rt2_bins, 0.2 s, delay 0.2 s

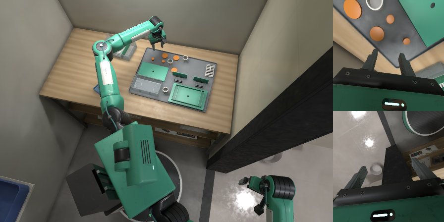R 433 -334 1093, 0 0 -100, -53 85 0, 110. L 547 690 892, 0 0 -100, -99 15 0, 51. Base. Camera 111 -166 2014, 19 34 -92, 85 -52 -1

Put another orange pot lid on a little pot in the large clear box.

0 128 128 128 128 128 128 0 153 103 121 128 128 110 136 128 128 128
